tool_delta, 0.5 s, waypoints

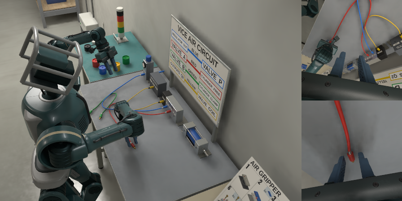R -80 1248 1096, 25 89 -38, 84 0 54, 31. L -188 965 1355, 34 91 -25, 61 0 79, 30. Base. Camera 1269, 1 65 76, 100 -1 0

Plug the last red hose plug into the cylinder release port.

R503500507499500500470 L500499500 B500500500
